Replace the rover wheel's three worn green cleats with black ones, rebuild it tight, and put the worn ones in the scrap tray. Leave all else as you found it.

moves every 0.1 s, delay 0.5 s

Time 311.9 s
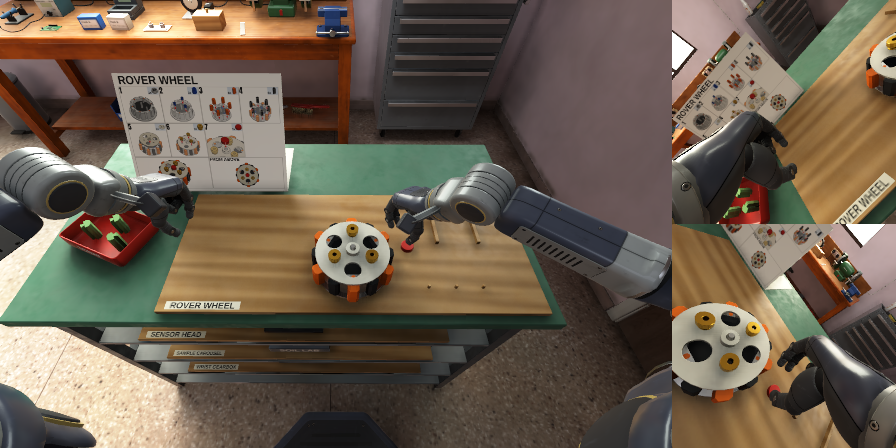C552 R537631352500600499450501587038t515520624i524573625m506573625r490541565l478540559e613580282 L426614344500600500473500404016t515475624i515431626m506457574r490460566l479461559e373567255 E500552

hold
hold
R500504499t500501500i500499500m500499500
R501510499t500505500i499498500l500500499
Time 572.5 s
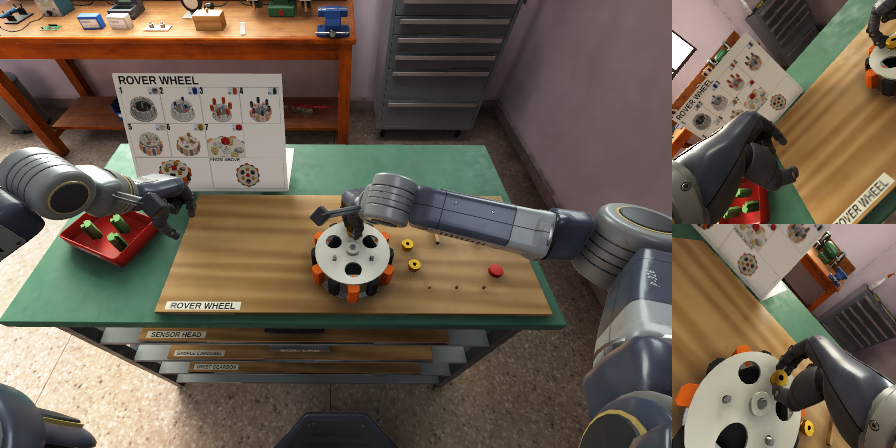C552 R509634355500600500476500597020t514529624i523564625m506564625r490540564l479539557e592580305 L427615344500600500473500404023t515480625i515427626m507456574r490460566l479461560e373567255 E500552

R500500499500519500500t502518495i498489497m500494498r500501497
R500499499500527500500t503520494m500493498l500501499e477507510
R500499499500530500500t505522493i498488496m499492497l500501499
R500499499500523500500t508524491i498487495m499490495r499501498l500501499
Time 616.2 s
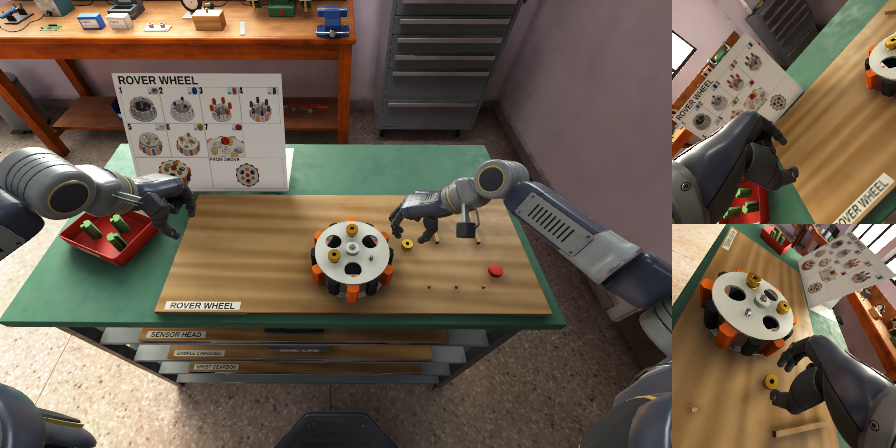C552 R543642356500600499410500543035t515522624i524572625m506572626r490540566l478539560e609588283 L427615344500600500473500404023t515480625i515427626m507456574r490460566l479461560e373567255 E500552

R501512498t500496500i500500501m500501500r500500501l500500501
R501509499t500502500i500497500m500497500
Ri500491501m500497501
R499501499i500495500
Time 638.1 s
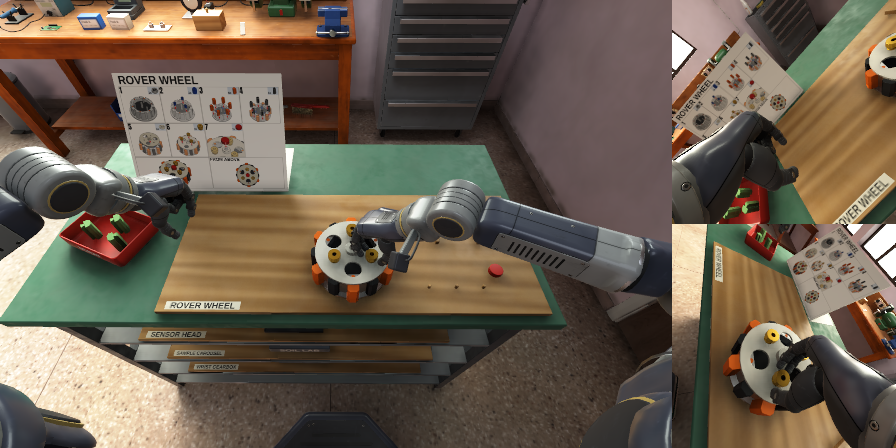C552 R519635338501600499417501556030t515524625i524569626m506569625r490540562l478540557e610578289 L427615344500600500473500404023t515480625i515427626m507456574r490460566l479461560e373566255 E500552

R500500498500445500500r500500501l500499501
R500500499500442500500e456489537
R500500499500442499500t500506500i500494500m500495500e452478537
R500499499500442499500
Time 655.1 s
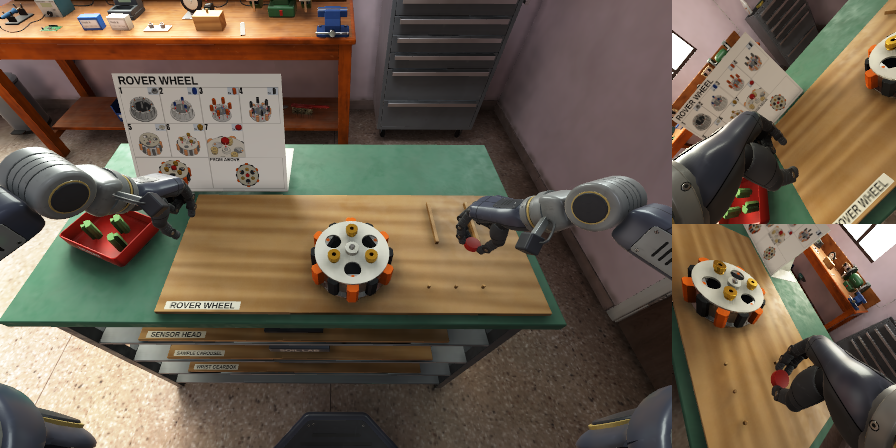C552 R566628341501600499439501579022t515528624i524564625m506565625r490541557l478540552e626567255 L426615345500600500473500404023t515480625i515427626m506456574r490460566l479461560e373566256 E500552

R439499502e465511548
R446500502e464508542
R456500501e468506532
R474503500
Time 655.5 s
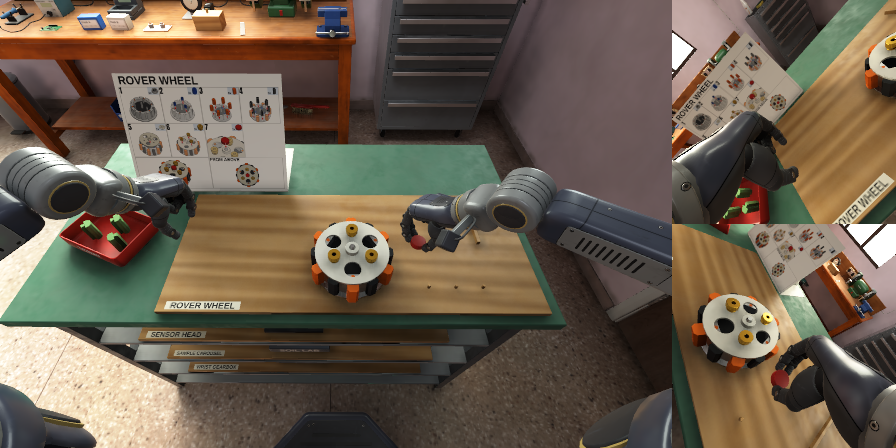C552 R539628342501600499439501579022t515528624i524564625m506565625r490543556l478542551e620567275 L426615344500600500473500404023t515480625i515427626m506456574r490460566l479461560e373566256 E500552

R490505499
R499504499
R501502499
R501501499
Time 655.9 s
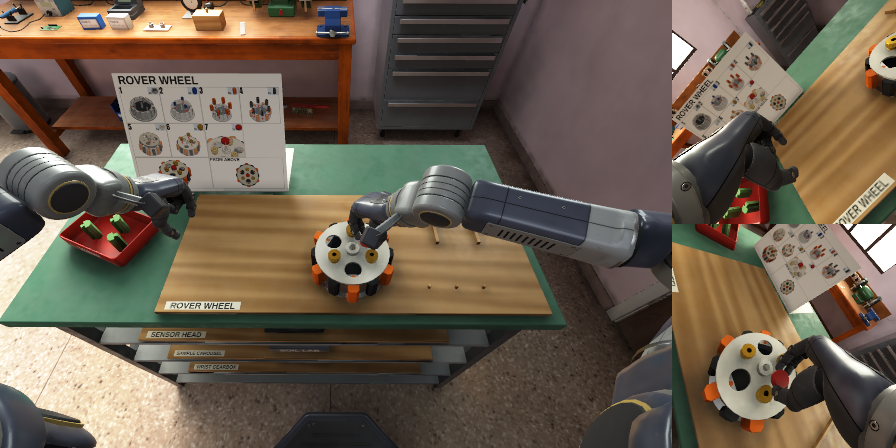C552 R513628344501600499439501579022t515528624i524564625m506565625r490543556l478542551e606571296 L427615344500600500473500404023t515480625i515427626m507456574r490460566l479461560e373567255 E500552

hold
hold
hold
hold
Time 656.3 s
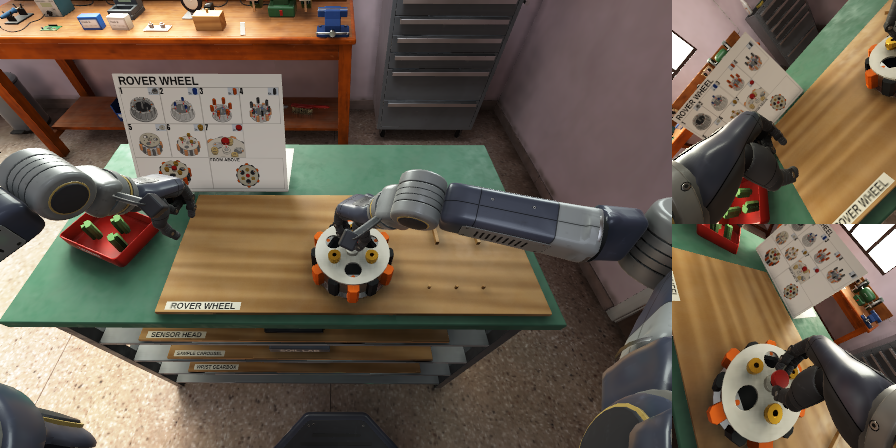C552 R508630344500600499439501579022t515528624i524564625m506565625r490543556l478542551e600573301 L427615344500600500473500404023t515480625i515427626m507456574r490460566l479461560e373567255 E500552

hold
R502499499
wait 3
R501500498t504527491i497486496m500487495
R501501498t504528490i497486495m500486494
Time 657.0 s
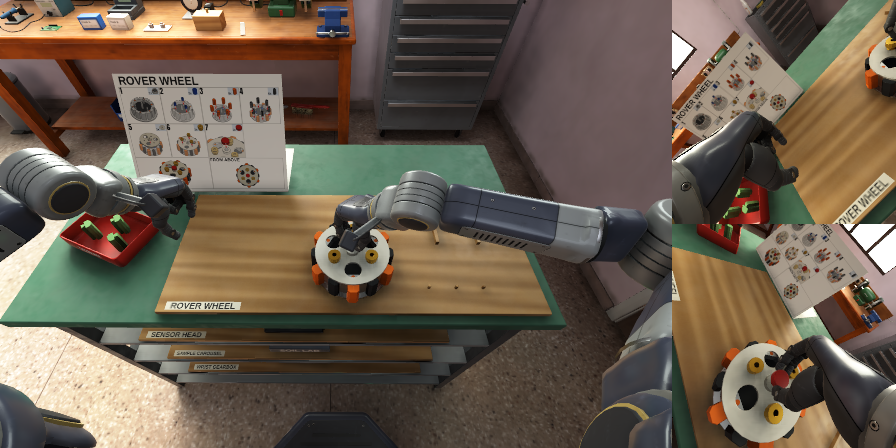C552 R508630344500600499439501579022t515528624i524564625m506565625r490543556l478542551e600573301 L427615344500600500473500404023t515480625i515427626m507456574r490460566l479461560e373567255 E500552

R501502498
R501502499i498485495
R501502499
R501502499
hold
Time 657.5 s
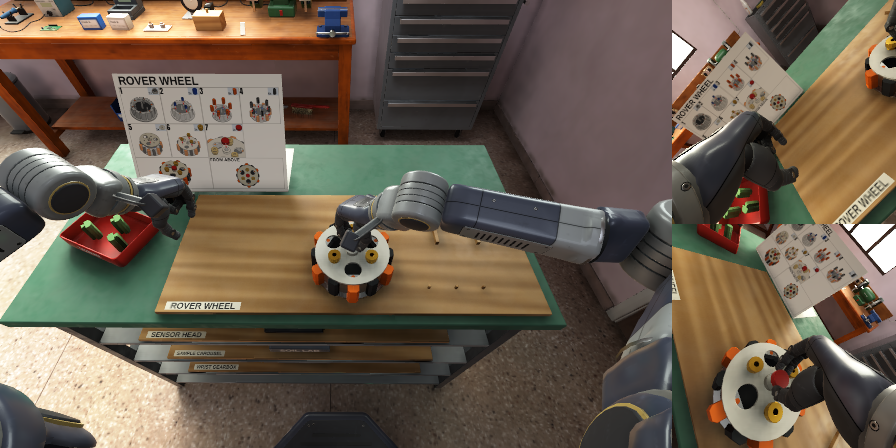C552 R509630344500600499439501579022t515528624i524564626m506565625r490543556l478542551e600573300 L427615344500600500473500404023t515480625i515427626m507456574r490460566l479461560e373567255 E500552

R501501499
R501502499
R500502499
R500502499
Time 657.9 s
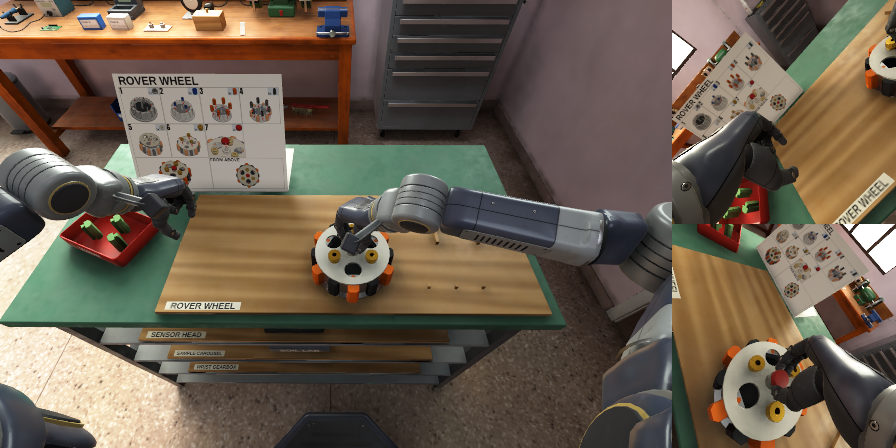C552 R509631344500600499439501579021t515528624i524563625m507565625r490543556l478542551e601574300 L427615344500600500473500404023t515480625i515427626m507456574r490460566l479461560e373567255 E500552

hold
R501501499
R501502499
hold
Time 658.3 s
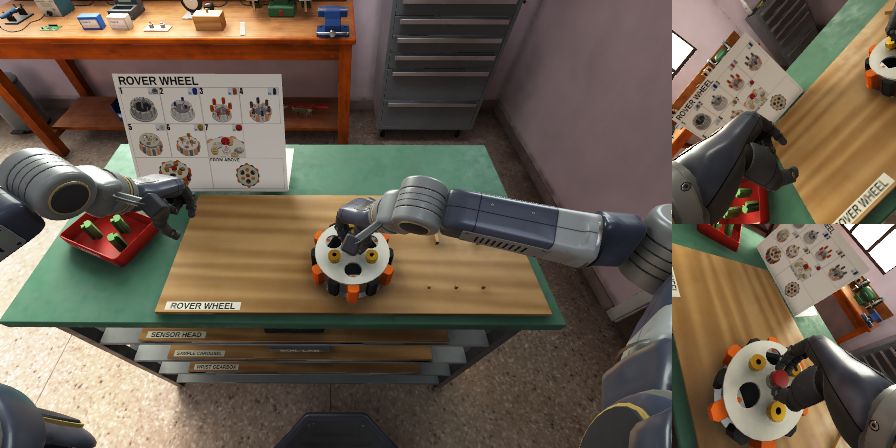C552 R509632344500600499439501579021t515528624i524563625m507565625r490543556l478542551e601575300 L427615344500600500473500404023t515480625i515427626m507456574r490460566l479461560e373567255 E500552

R501501499
hold
hold
Rt503531488m499486494
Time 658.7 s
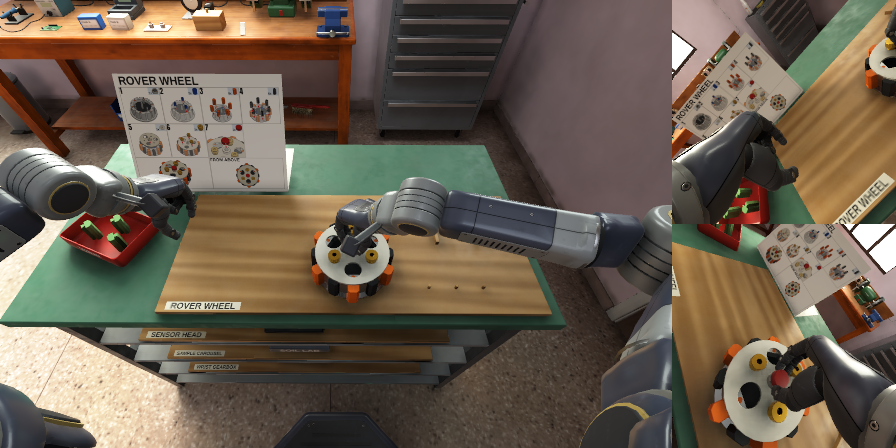C552 R509633344500600499439501579021t515528624i524563625m507565625r490543556l478542551e600575300 L427615344500600500473500404023t515480625i515427626m507456574r490460566l479461560e373567255 E500552

R501501499t503532487i497485494
R501503499m499485493
R501504499i497484494
R501504499
R501504499
hold
R501505499
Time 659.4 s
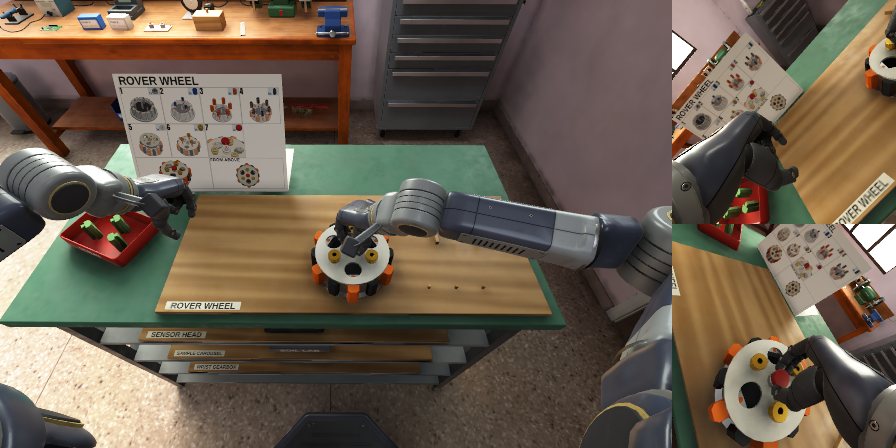C552 R509633344500600499439501579021t515528624i524563625m506565625r490543556l478542551e600575300 L427615344500600500473500404023t515480625i515427626m507456574r490460566l479461560e373567255 E500552

R501505499
R502505499
hold
hold
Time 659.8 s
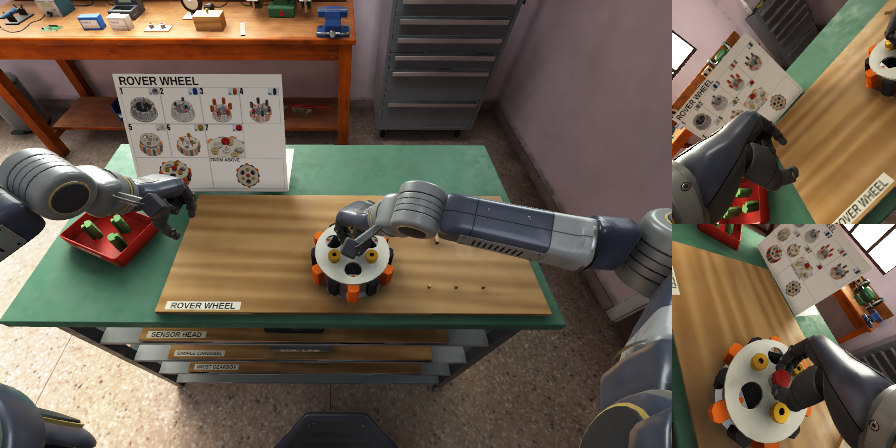C552 R509634344500600500439500579020t516529624i524563625m506565624r490543556l478542551e600576300 L427615345500600500473500404023t515480625i515427626m507456574r490460566l479461560e373567256 E500552

R502502499t501528490i498488496m499488496
R502499499t501525492i498489497m499490497
R502498499t500523492i499490497m500490497
R502497500t500521493i499490497m500491497
Rt500520494i499491498
R501497499m500491497
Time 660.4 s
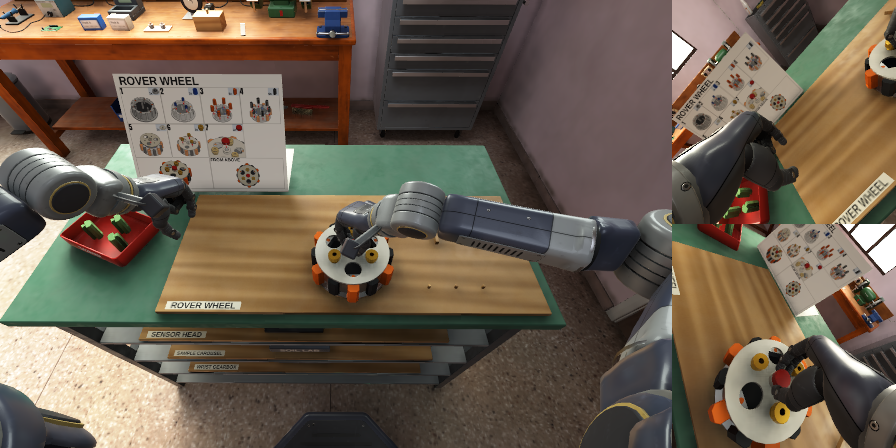C552 R509634344500600500439500579020t516529624i524563625m506564624r490543556l478542551e600577300 L427615345500600500473500404023t515480625i515427626m507456574r490460566l479461560e373567256 E500552

Rt500519494
Rm500491497
Rt500514496i498493498m500493498
Rt500505499i499498499m500498499
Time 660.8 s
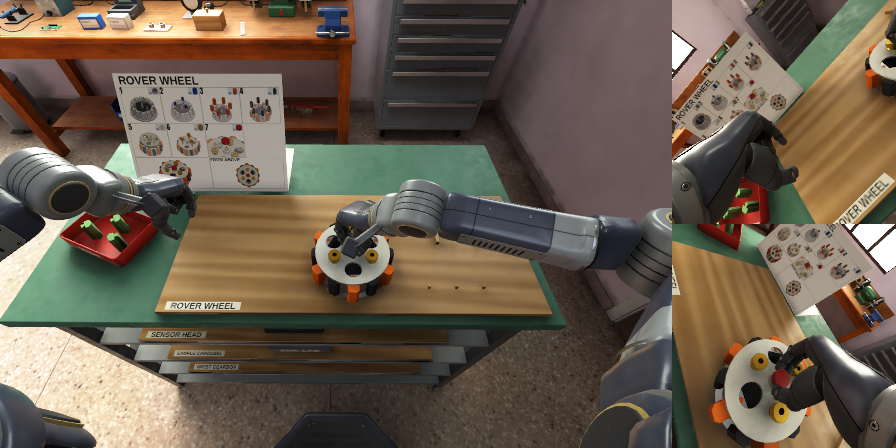C552 R509634344500600499439501579021t515528624i525563625m506565624r490543556l478542551e601576300 L427615344500600500473500404023t515480625i515427626m507456574r490460566l479461560e373567255 E500552

R501499500t500499500i500501500m500501500
Rt500498500i500502500m500502500
R501500499t500497500i500503500m500503500
Rt499497500i500504500m500504500e501497501
Rt499495500i500506500m500505500r500498504l501498503
Rt500497500m500503500l500499503
Rr500498507l500499504
Ri499500499r500499504
